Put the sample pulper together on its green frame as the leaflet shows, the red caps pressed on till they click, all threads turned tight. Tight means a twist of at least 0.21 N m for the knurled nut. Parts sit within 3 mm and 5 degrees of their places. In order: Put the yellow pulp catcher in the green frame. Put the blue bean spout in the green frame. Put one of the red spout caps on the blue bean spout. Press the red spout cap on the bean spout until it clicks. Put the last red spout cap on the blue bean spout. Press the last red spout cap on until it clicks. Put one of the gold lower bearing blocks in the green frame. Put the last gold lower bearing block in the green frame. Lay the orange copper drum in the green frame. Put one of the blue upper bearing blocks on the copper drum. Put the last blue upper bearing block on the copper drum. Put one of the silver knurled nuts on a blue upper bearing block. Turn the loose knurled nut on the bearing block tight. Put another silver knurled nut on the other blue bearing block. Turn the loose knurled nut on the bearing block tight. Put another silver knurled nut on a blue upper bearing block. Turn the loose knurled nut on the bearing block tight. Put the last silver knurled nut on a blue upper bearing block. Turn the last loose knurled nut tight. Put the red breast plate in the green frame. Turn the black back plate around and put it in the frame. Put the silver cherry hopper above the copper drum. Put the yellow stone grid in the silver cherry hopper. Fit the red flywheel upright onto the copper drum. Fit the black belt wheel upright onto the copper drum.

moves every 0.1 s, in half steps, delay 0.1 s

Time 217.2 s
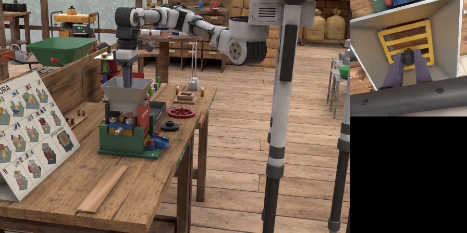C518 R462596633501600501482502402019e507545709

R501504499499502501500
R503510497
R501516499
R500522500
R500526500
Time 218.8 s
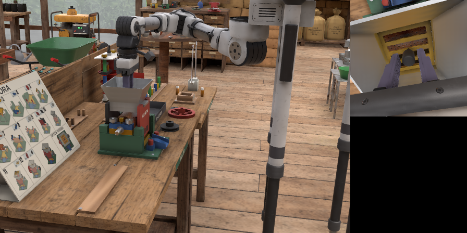C518 R462603632501600501481501402030e507549710

R500464500
R504440513497506500516
R515420536493512498500
R526424564487520498500
R537446590482528498500
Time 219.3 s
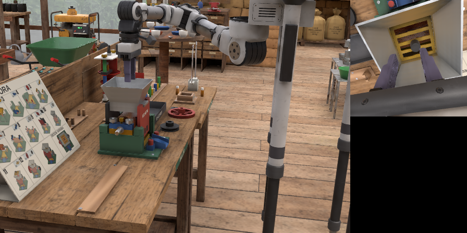C518 R466586642501600493470494405046e516543715

R542468604479534495500
R543484611477536494500
R543494611478536491500
R545498612478536488500
R545498612479534487500e614526520
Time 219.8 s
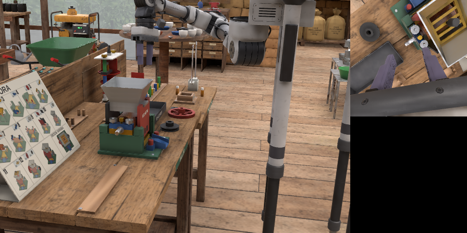C518 R477582669502596474442480421046e548555730

R545498610479534487500e612500509
R545498610478534485500e599498502
R545500612478534483500e586482494
R543506611479532481500e571484493
R543510611479532481500e557474490
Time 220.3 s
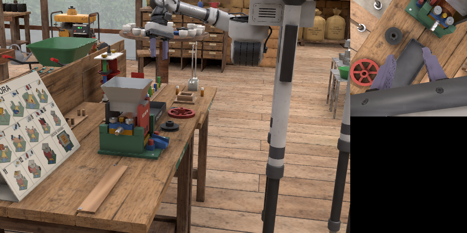C518 R491582703504587451416476452046e574553730

R545518610479530478500e541478491
R545528607479530478500e526476492
R542542601481528477500e513492496
R539556595482526478500e497496500
R535572585483522480500e489508503
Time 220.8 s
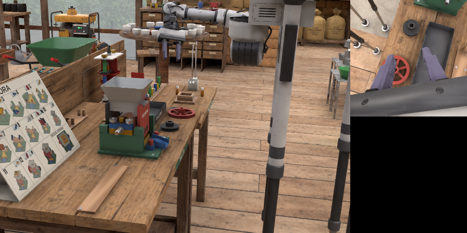C518 R501591728504576435403486478046e580549728

R533588574486518480500e479528507
R527604554489514483500e473536509
R521614539492512486500e474544508
R514616523494508491500e480552505
R508614509497504494500
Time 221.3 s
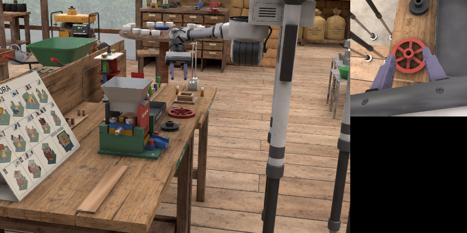C518 R509622742505567426400499493046e574560730

R504594499
R500564492
R500534492
R500514497
hold
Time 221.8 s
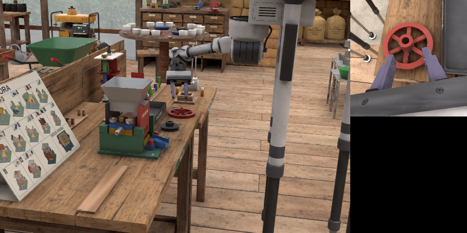C518 R509634741505567426400500493046e573568730

hold
hold
R506510480
R509522461
R511534451
R508540448
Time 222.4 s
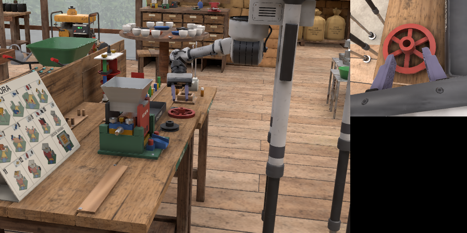C518 R511639734505567426400500493046e578570730

R505536459
R502522473e511506497
R502510487e501498501
hold
hold
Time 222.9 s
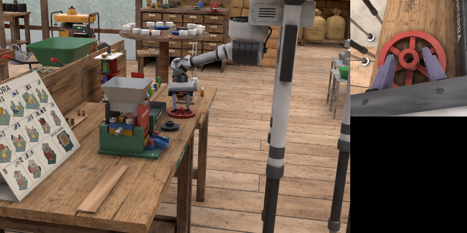C518 R512644727505567426400500493046e581572729

R499500501500502500460
R499500501500500500460
R500500500500500500460
hold
R500502500500500500468
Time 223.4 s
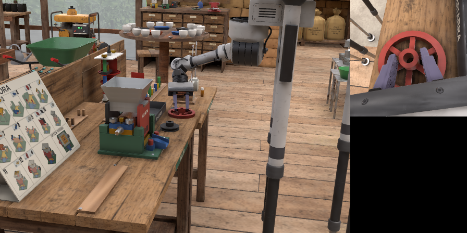C518 R511644728505567426400500493031e581572729

hold
hold
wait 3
R500476500
R499446499
R499410496
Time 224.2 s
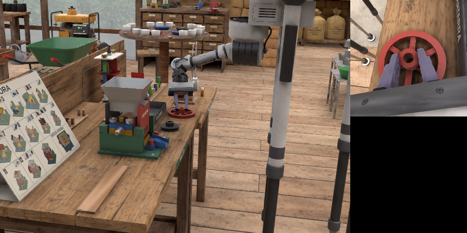C518 R511639728505567426400500493030e582569729

R497384491501500499500
R495374486504500499500e517422495
R491376476506500500500e514420492
R486380463509500497500e513420487
R482384453513500496500e506422486
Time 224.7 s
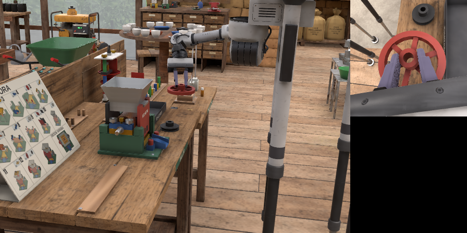C518 R509607722506572430400502493030e587549727

R478392443516498496500e502418482
R474402433518500496500e493416479
R469414422520500495500e488440484
R465424415524500493500e480470494
R462436409527500493500e466484502
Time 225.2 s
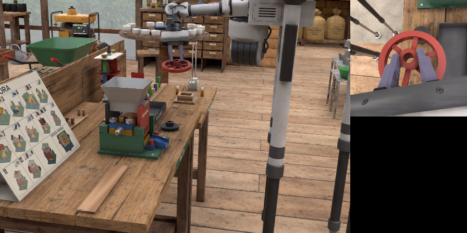C518 R501582703510584446401508494030e585531723

R461444402528500495500e452484505
R459456397528498495500e432484507
R458466393530500493500e411484506
R457474392531500492500e391486502
R457480392533500493500e373486492
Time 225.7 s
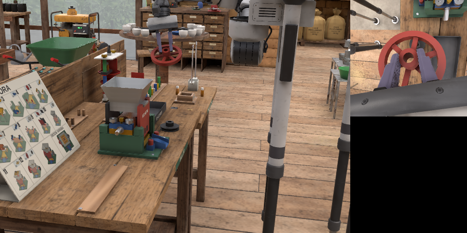C518 R491572678516594470401515496030e563527724

R457488392533500493500e362482478
R458492390533500493500e352482462
R458494390533500493500e347484445
R455496390533500493500e347484425
R455498390533500493500e356478403
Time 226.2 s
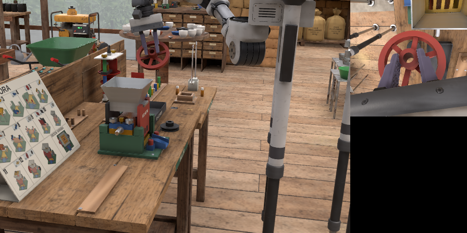C518 R478570645523597504403523502030e523522711

R457496389533500493500e363486387
R457496389533500496500e375494373
R457498389533500496500e395492360
R457504389534500495500e412492349
R458512390534498495500e432488338
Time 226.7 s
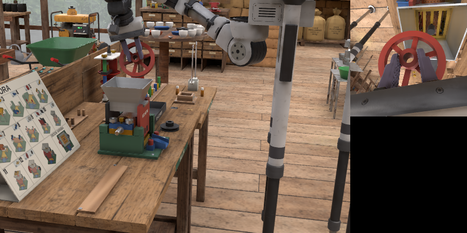C518 R467570618528591531404526510030e491519675

R459532397531498495500e455486335
R462554406530498496500e470498340
R466576424527498496500e473526362
R473596443521498496500e472552391
R481612463517500497500e474564419
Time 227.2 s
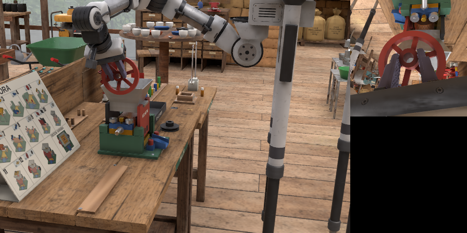C518 R456587592531576556405527517030e481524636

R486620477513500499500e478566437
R492624491509498497500e479570459
R496622499506498497500e482572473
R498610507
R501590510503500500500
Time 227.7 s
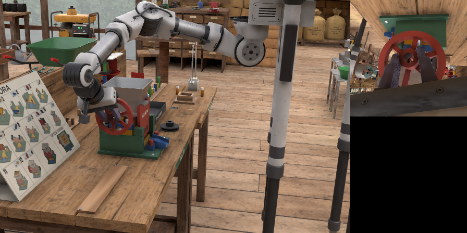C518 R454620589532571562405526518030e476543625

R504556516
R504526518
R503506514
hold
hold
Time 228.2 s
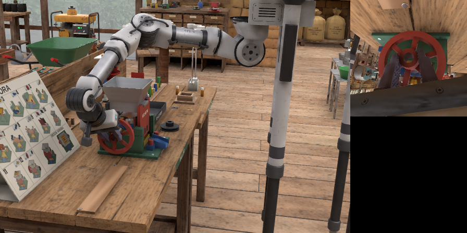C518 R455628593532571563405526518030e475547627

hold
R500496500
hold
R500496500
hold
R501496501
hold
R500496500
hold
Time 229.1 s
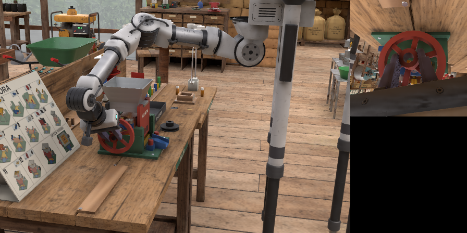C518 R455628593532571563405526518030e475546627

R500494503
R500492508
R503494514
R505496520
R505498531
R508498540
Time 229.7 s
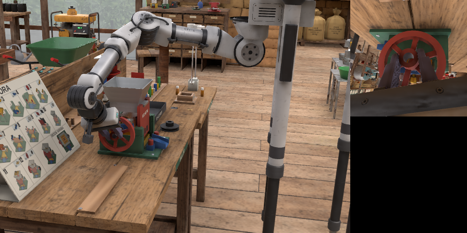C518 R455628597531571562405526518030e475544631

R509496541501502499500
R505496531
R504496516
hold
hold
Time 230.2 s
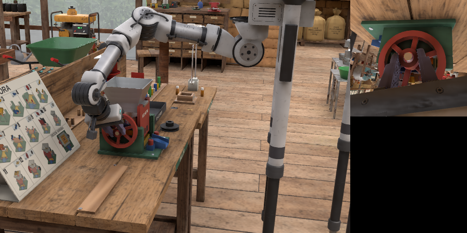C518 R457628604532572562405526518030e475542637

R501498504500500500513
hold
hold
hold
hold
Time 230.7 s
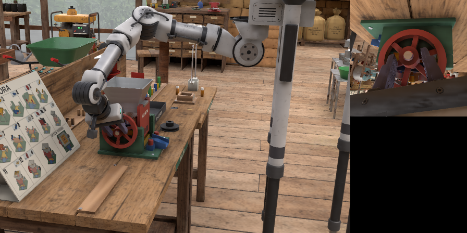C518 R457627605532572562405526519043e475542638

hold
R497492491
R490476479
R486454474
R490432481
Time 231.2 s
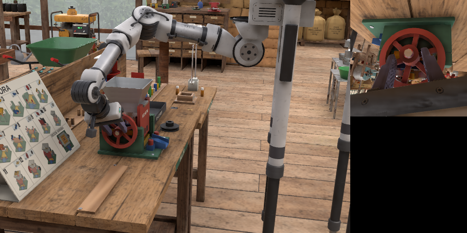C518 R455624601532572562405526519043e476540635

R494408491499500501504e517444503
R500388500496502504500e524426516
R507380513490502507500e533414540
R516382529484504510500e537418570
R527400551480506514500e536446615
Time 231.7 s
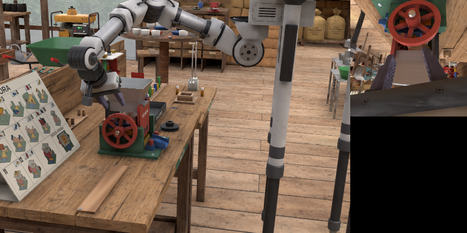C518 R455596602529576557404523518047e483521644

R537424573473508518500e538480658
R545452590466510522500e551510685
R551478601464510523500e569528692
R552494606461510523500e589546687
R552500606460512522500e616550674
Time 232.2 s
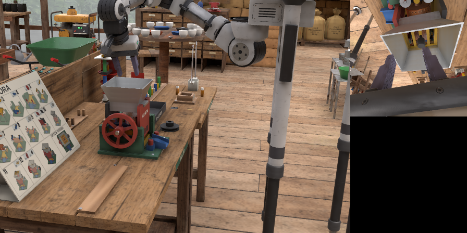C518 R468581627514595527403508521047e500523692

R553504604461512521500e637556656
R552504600463510519500e651566633
R549504597462510518500e666570609
R549506600460512516500e682588591
R552512603460512516500
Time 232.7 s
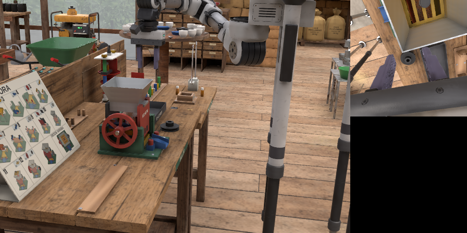C518 R482582654496599490405499530047e543542726

R553522604460512516500
R551532601460510516500
R548546598462510515500
R545562590463510514500
R538580577466508511500
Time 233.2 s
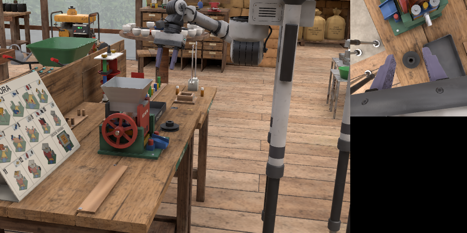C518 R495591678480588458408497539047e588581726

R533596563472506508500
R523610547480504505500
R515616530487504504500
R508616514491502503500
R501602504496502501500
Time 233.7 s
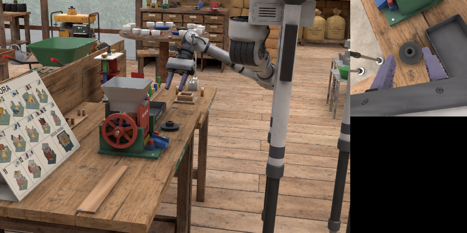C518 R502622691471575440410499544047e602608708

R497572497
R499544496
R500520497
hold
hold
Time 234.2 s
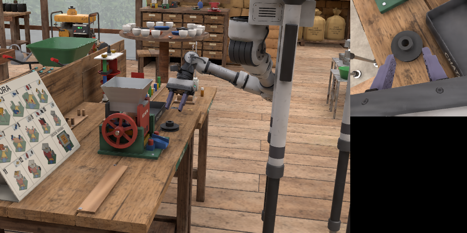C518 R501633690470574440410500544047e603613704

hold
Re504484510
Re510468519
Re512460521
R500502497e511464517
R497514483e504486504
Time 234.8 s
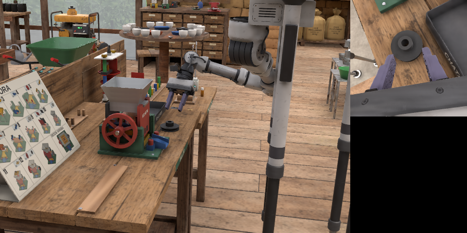C518 R501633690470574440410500544047e606606708

R495528469
R489540460
R485546459e494510497
R486538466e493494507
R490524479e496488510
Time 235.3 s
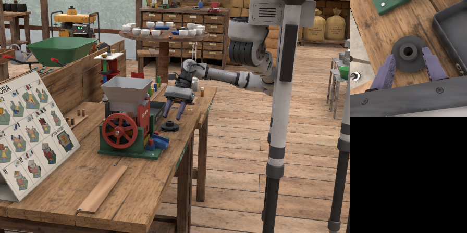C518 R499642681470574440410500544047e605607707

R494512491500500500500e498492507
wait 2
R500500500500500500460
R500500500500500500460
R500500500500500500460
hold
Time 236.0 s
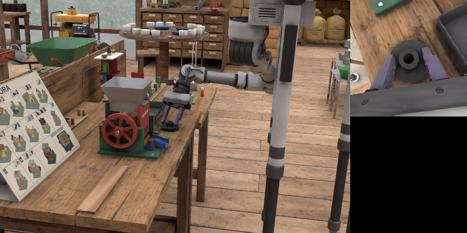C518 R498644679470574440410500544039e605606708

hold
R500500500500500500469
hold
hold
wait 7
R499476499500502500500
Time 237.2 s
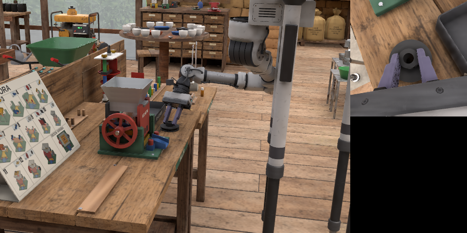C518 R498644679471574440410500544030e605606708

R499450499497504497500
R492428500490518490500
R483418500482534481500
R476430501478546474500
R473452501474552470500
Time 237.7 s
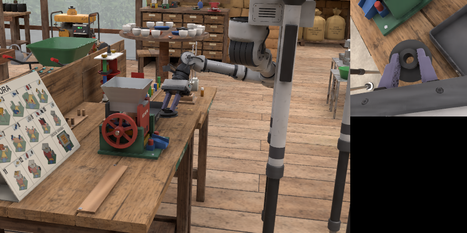C518 R495627679467572439424517562030e603599713

R473468501469552468500e491492508
R473476501467552468500
R472484502467552468500
R473488504467552465500
R475492502464550465500
